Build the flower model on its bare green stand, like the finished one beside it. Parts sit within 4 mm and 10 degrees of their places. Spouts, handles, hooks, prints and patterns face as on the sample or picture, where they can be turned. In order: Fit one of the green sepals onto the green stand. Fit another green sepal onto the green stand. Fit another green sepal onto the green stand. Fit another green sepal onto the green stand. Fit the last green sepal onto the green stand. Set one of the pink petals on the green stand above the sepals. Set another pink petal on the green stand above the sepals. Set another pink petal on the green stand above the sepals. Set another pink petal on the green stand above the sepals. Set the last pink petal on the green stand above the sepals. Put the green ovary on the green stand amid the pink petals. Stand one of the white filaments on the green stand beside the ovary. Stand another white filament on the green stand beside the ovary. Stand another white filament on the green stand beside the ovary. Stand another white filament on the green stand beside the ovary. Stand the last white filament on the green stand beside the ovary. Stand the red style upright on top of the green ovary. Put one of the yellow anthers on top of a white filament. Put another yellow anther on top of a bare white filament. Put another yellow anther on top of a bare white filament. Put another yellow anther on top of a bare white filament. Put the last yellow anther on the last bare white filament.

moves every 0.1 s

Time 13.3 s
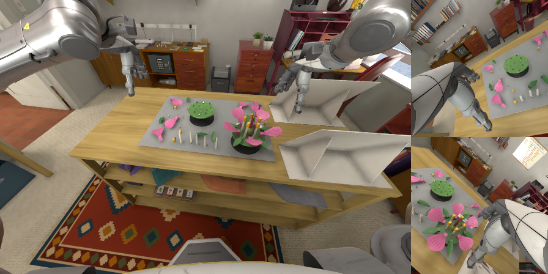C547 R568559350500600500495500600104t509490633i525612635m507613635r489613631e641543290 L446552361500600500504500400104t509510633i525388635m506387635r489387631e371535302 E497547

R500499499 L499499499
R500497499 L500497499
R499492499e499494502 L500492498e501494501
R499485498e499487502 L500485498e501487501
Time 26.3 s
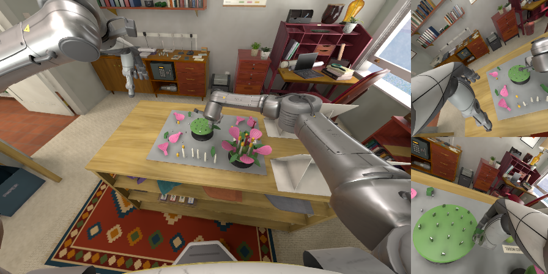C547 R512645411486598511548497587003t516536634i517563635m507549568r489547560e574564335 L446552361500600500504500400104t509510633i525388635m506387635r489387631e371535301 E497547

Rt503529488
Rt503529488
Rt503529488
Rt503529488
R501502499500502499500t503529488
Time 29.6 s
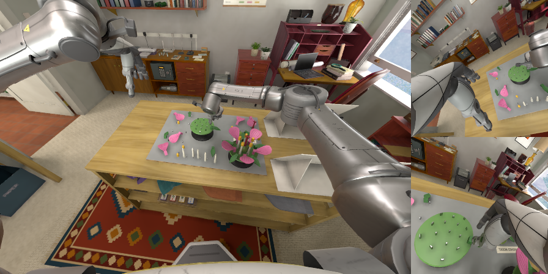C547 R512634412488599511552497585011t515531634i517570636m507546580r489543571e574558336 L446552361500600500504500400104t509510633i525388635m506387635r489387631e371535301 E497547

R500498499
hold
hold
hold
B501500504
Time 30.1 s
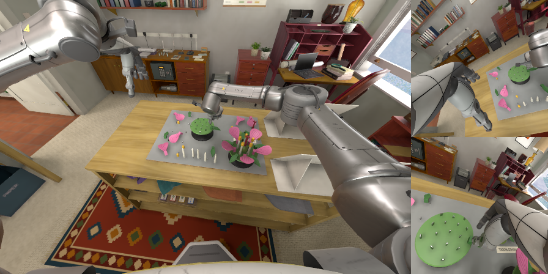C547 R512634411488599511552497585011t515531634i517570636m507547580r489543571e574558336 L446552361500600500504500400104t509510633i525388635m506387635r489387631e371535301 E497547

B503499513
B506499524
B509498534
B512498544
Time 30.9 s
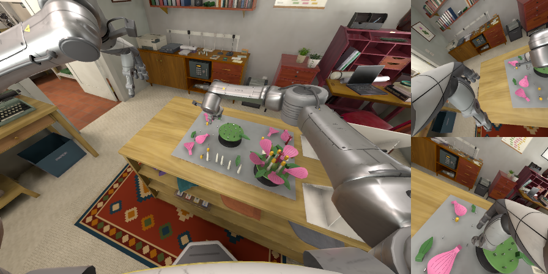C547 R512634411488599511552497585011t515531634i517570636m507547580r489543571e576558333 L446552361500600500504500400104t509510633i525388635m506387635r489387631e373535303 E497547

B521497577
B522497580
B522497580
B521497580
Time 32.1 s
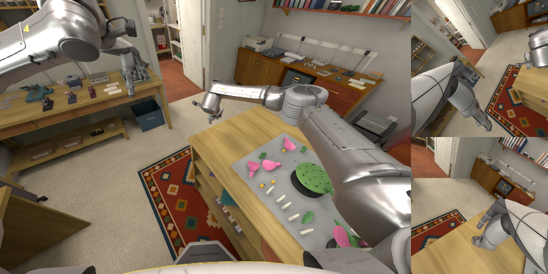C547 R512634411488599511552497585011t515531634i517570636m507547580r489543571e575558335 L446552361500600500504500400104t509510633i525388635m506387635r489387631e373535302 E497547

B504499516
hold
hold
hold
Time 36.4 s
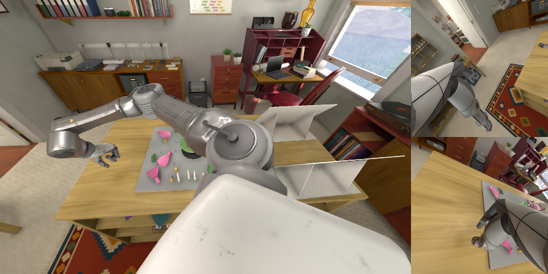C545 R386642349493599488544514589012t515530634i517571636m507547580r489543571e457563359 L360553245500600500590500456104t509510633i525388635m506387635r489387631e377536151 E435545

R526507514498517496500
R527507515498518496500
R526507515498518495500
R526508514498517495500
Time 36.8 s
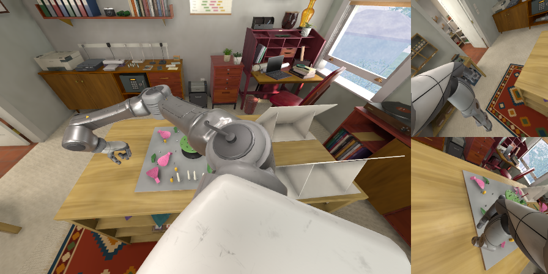C545 R396645355495599486564514576012t515530634i517571636m507547580r489543571e462567363 L360553245500600500590500456104t509510633i525388635m506387635r489387631e377536151 E435545

R526507515498517495500
R527507515498518495500e508504505
R526507514498518496500e508503505
R526507514498518496500e508504505
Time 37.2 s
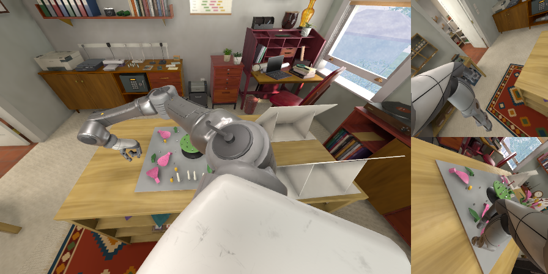C545 R408649362498599484584510553012t515530634i517571636m507547580r489543571e467568366 L360553245500600500590500456104t509510633i525388635m506387635r489387631e377536150 E435545

R526508514498517495500e507502504
R526508515499517495500e507503504
R525509514499517495500
R522512512499516495500
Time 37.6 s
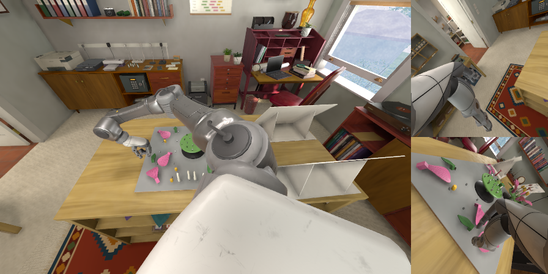C545 R419653368501598482595505529012t515530634i517571636m507547580r489543571e472570369 L360553245500600500590500456104t509510633i525388635m506387635r489387631e377536150 E435545

R517512509499514496500
R511512505499510497500
R505510502500506498500
R502506500500503499500
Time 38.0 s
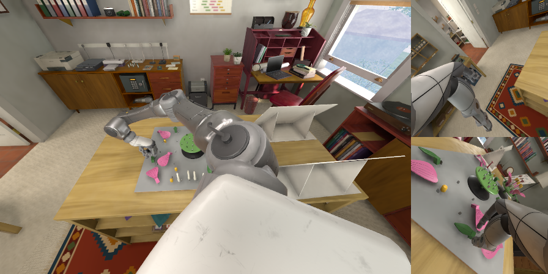C545 R424658371502598480599500514012t515530634i517571636m507547580r489543571e473574368 L360553245500600500590500456104t509510633i525388635m506387635r489387631e377536150 E435545

hold
hold
hold
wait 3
R500499498
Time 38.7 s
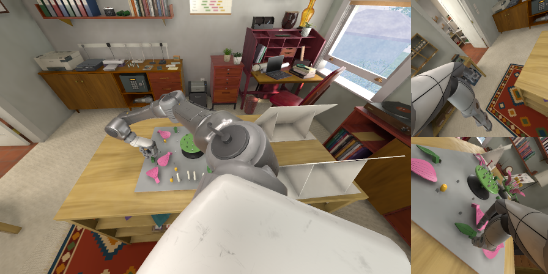C545 R424659371503598480599500513012t515530634i517571636m507547580r489543571e473575368 L360553245500600500590500456104t509510633i525388635m506387635r489387631e377536150 E435545

hold
hold
hold
R502506498
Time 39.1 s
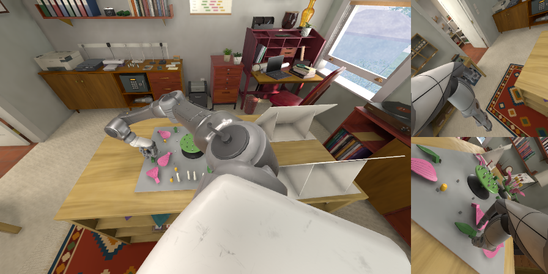C545 R424659370503598480599500513012t515530634i517571636m507547580r489543571e473575368 L360553245500600500590500456104t509510633i525388635m506387635r489387631e377536150 E435545

R502513497
R502513497
R501508498
R501503498
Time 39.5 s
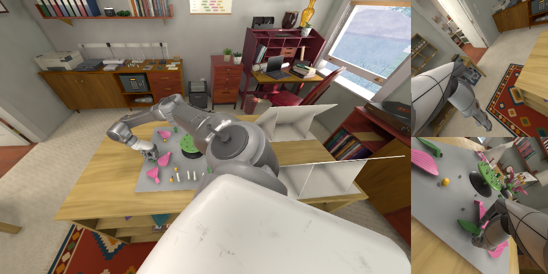C545 R424664370503598480599500513012t515530634i517571636m507547580r489543571e473578366 L360553245500600500590500456104t509510633i525388635m506387635r489387631e377536150 E435545

hold
hold
hold
Rt501504500i500495500
Rt501506500i500493500
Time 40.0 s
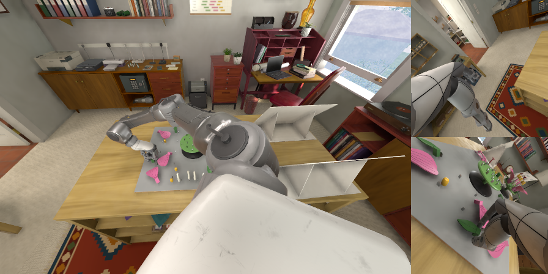C545 R424664369503598480599500513009t516532634i517568636m507547580r489543571e472578366 L360553245500600500590500456104t509510633i525388635m506387635r489387631e377536150 E435545

Ri500493500
Rt501505500i501492499
Rt500505498i501492497
Rt501517494i503481493m500500497r500501498
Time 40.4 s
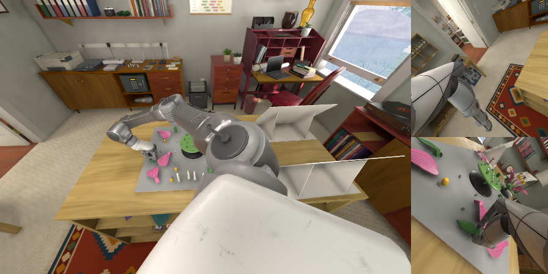C545 R424664370503598480599500513004t516534634i517563636m507547580r489543571e472578366 L360553245500600500590500456104t509510633i525388635m506387635r489387631e377536151 E435545

Rt503529488i505473487r500500497
Rt504532487i506471486m500500496r500500497
R502495499501498500500t504531487m500500497r500500497
R503488500501495501500t503531487i505471486m500500497r500500497
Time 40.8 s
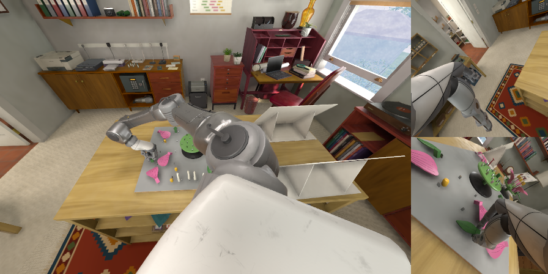C545 R424663369503598481599500515002t516536634i517562635m507547575r489544567e473577367 L360553245500600500590500456104t509510633i525388635m506387635r489387631e377536150 E435545

R506484502501490502500t504531487m500500497r500500497
R511484504501485503500t504530487m500500497r500501497
R515486504502482504500t503530487m500500497r500501497
R517488505502482504500t503530487m500500497r500501497
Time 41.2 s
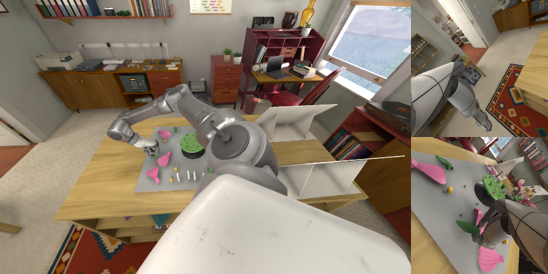C545 R429657371502599484593504537002t516536634i518563635m507547572r489545563e479570372 L360553245500600500590500456104t509510633i525388635m506387635r489387631e377536150 E435545

R517489506502482503500t503530487m500500497r500501498
R517489506502481502500t503530487m500501497r500501498
R517489506502481502500t503530488r500501499
R517490506502482502500t503530488m500501498r500501499
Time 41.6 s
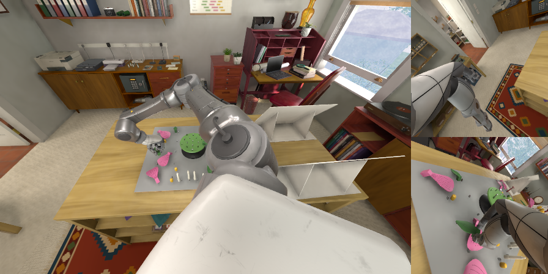C545 R435653374502599487581506559003t516536634i518563635m507548569r489546560e488563377 L360553245500600500590500456104t509510633i525388635m506387635r489387631e377536150 E435545

R517490506502482503500t504530487
R517490506502481502500t504530487
R518490506502481502500t504530487
R518490506502482502500t504530487
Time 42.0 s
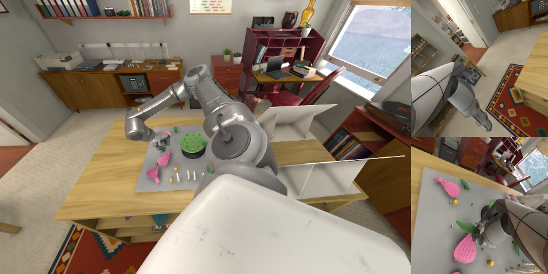C545 R443649377501600491558507581003t516536634i518563635m507548567r489546560e498556380 L360553245500600500590500456104t509510633i525388635m506387635r489387631e377536150 E435545

R517490506502482502500t504530487
R517491505502481502500t504530487
R517491505502481502500t504530487
R517490506502482501500t504530487
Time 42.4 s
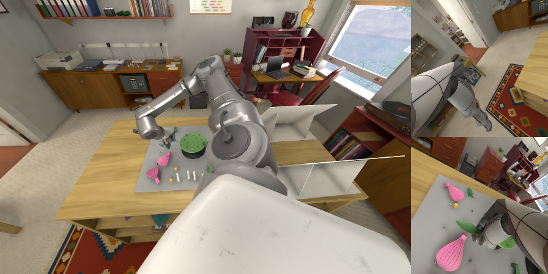C545 R450646380501600494533505594003t516536634i518563636m507548567r489546560e509549382 L360553245500600500590500456104t509510633i525388635m506387635r489387631e376536150 E435545

R517490506502482501500t504530487
R518490506503481501500t504530487
R518490505503481501500t504530487
R518490505502482501500t504530487
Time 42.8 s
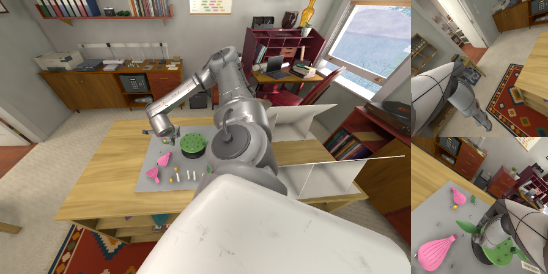C545 R457642383501600498505502600003t516536634i518563636m507548567r489546560e521542383 L359553245500600500590500456104t509510633i525388635m506387635r489387631e376536150 E435545

R518491506502481501500t504530487
R518492506502481501500t504530487
R517495506502483501500t504530487
R515498505502485501500t504530487
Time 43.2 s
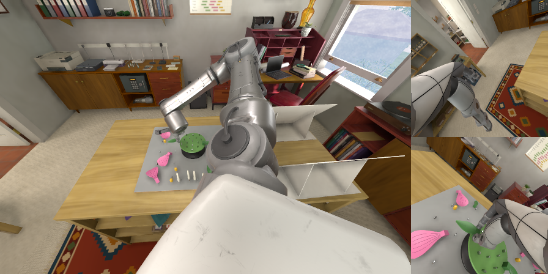C545 R464639386500600501479499598003t516536634i518563636m507548567r489546560e534536381 L359553245500600500590500456104t509510633i525388635m506387635r489387631e376536151 E435545

R511502503502487500500t504530487
R506506501501491500500t504530487
R502505500501496501500t504530487
R501502499t504530487
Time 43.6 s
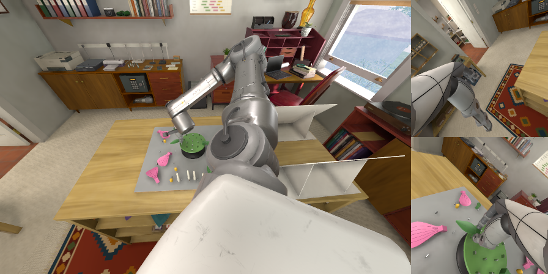C545 R466642387499600503468497595003t516536634i518563636m507548567r489546560e539534379 L359553245500600500590500456104t509510633i525388635m506387635r489387631e376536151 E435545

R501500498500500500500t504530487
Rt505530487
Rt505530487
R501500500t505530487
R501502500t505530487
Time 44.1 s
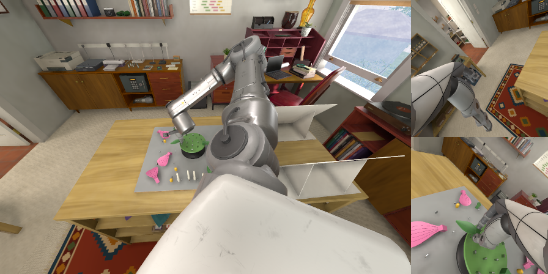C545 R466642388499600502468498595003t516536634i518563636m507548567r489546560e539535380 L359553245500600500590500456104t509510633i525388635m506387635r489387631e376536151 E435545

R501503500t505530487
R500502499t505530487
R500502499
R501503499
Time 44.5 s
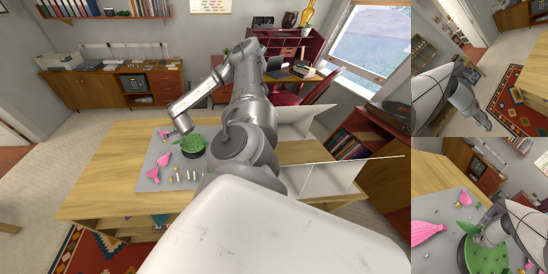C545 R466644388499600502468498595003t516536634i518563636m507548567r489546560e538536380 L359553245500600500590500456104t509510633i525388635m506387635r489387631e376536151 E435545

R501503499
hold
hold
hold
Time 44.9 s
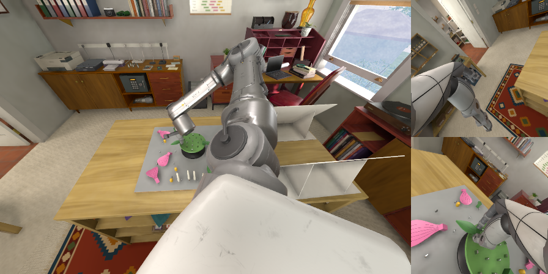C545 R466645388499600502468497595003t516536634i518563635m507548567r489546560e538536380 L359553245500600500590500456104t509510633i525388635m506387635r489387631e376536151 E435545

R501503499500501500500
R501507499500502500500
R501509499
R501510499
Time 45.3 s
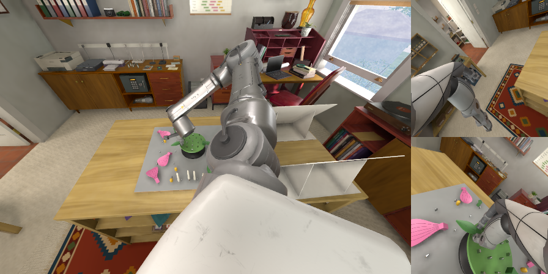C545 R466647388499600502470498595003t516536634i518563635m507548567r489546560e536538381 L359553245500600500590500456104t509510633i525388635m506387635r489387631e376536151 E435545

R501508500
R502507500
hold
hold
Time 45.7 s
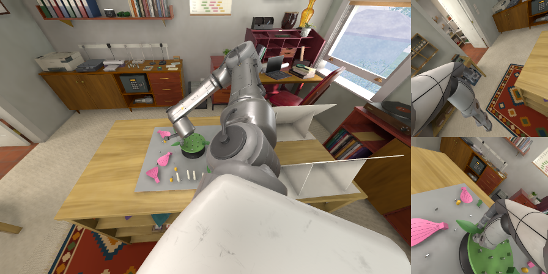C545 R466648389499600503470497595003t516537634i518563635m507548567r489546560e536539382 L359553245500600500590500456104t509510633i525388635m506387635r489387631e376536152 E435545

R501507500
Rt503529488i505470485
R502506500t502523492i503477490
R501502500t501508498i501492498
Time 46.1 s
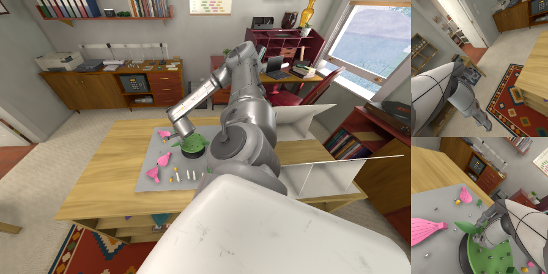C545 R466648389499600503470497595003t516536634i523562636m507548567r489546560e536539381 L359553245500600500590500456104t509510633i525388635m506387635r489387631e376536151 E435545

R500499499t500499500i495501500
R499498498
Ri498500500
R501498499t500500499i499500500
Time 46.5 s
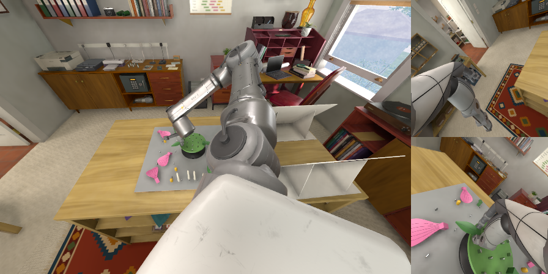C545 R467647388499600502470498595006t516534634i518565636m507548567r489546560e536538380 L359553245500600500590500456104t509510633i525388635m506387635r489387631e376536151 E435545

R501497499t500498499i499503499
R500496499t499495500i498506499m500499503r500499503
R501492499500501500500i498507499m500499504r500499506
R503482500500502500500t500498501i499504500m500499508r500499507
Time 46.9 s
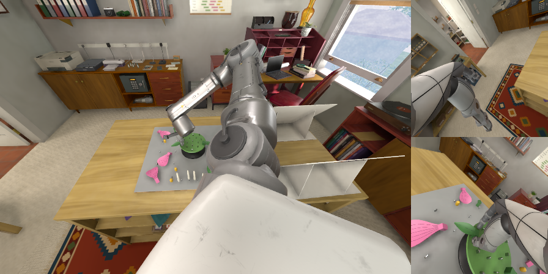C545 R467645388499600502471498596013t515530634i516571635m507547571r489545565e537537380 L359553245500600500590500456104t509510633i525388635m506387635r489387631e376536150 E435545

R508473501500504500500i500501500m499501505r500499506
R525474503500508500500i500499500m499500503r500499505
R542481507500512500500t500501500m500500502r500499503
R552492509499513501500m500500502r500499502
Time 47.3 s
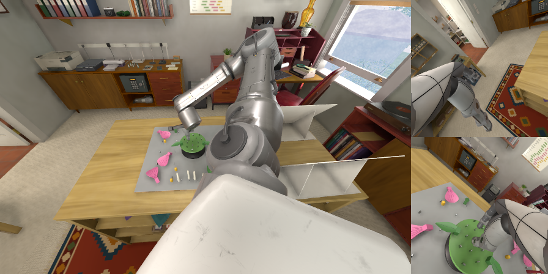C545 R477636390499600502481498598013t515530634i516572635m507547575r489544570e547529376 L359553245500600500590500456104t509510633i525388635m506387635r489387631e376536151 E435545

R555501510499513500500m500500502
R555507510500513500500m500500502
R553509511500513500500m500500502
R553510510500513500500m500500502
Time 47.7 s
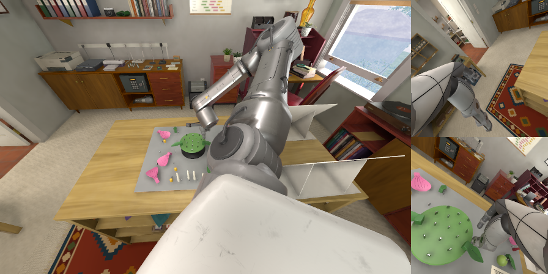C545 R502639395499600501503499600012t515530634i516571635m507547578r489543571e557523370 L359553245500600500590500456104t509510633i525388635m506387635r489387631e376536151 E435545

R554509510500513499500m500500502
R555509509499513499500m500500502
R554509510500513500500
R554510510500513500500
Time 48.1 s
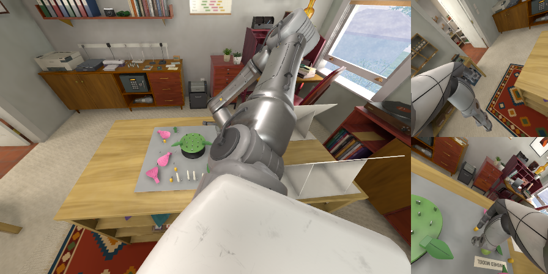C545 R525644400499600501522499598012t515530634i516571635m507547580r489543571e562519366 L359553245500600500590500456104t509510633i525388635m506387635r489387631e376536151 E435545

R554510510500513500500e508498495
R553511510500513499500
R551513510500512499500
R545518508500511499500
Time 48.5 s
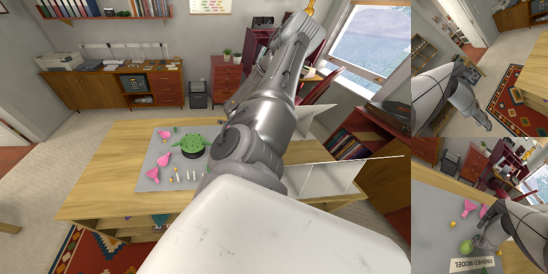C545 R548650404499600501540500592012t515530634i516571635m507547580r489543571e564519365 L359553245500600500590500456104t509510633i525388635m506387635r489387631e376536151 E435545

R535521506500510500500
R521520503500508500500
R509516500500505499500
R502509499
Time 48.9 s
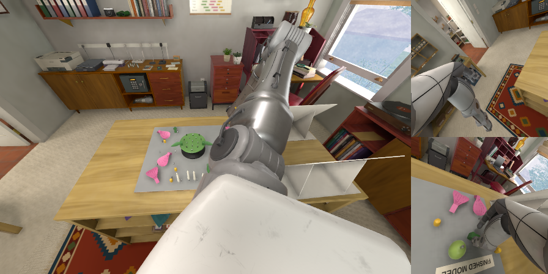C545 R555658406499600500548500588012t515530634i516571635m507547580r489543571e561524369 L359553245500600500590500456104t509510633i525388635m506387635r489387631e376536150 E435545

hold
R500499498
hold
R501500499
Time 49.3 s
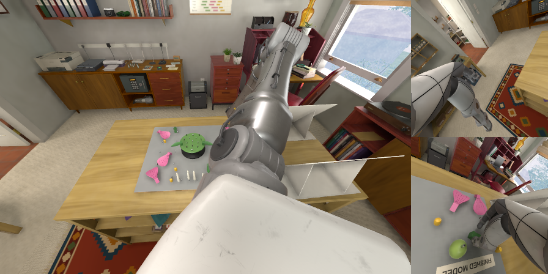C545 R555659406500600500549500587012t515530634i516571635m507547580r489543571e560525370 L359553245500600500590500456104t509510633i525388635m506387635r489387631e376536151 E435545

R501507499
R501514498
R501514498
R501509498
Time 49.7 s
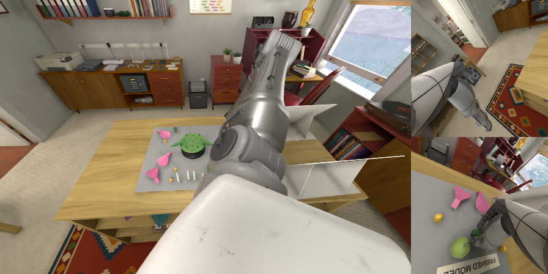C545 R556664405500600500549500587012t515530634i516571635m507547580r489543571e558529372 L359553245500600500590500456104t509510633i525388635m506387635r489387631e376536150 E435545

hold
hold
R500499499
hold
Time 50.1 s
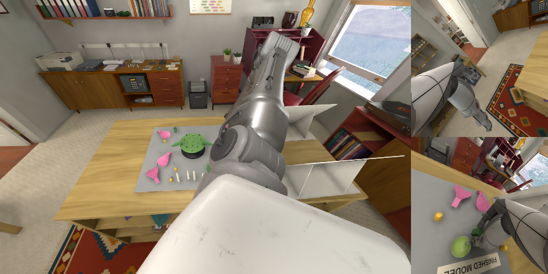C545 R556665405500600500549500587012t515530634i516571635m507547580r489543571e557530373 L359553245500600500590500456104t509510633i525388635m506387635r489387631e376536151 E435545

Rt500501500i500499500
Rt500504500i500496500
hold
Rt500504500i500495500
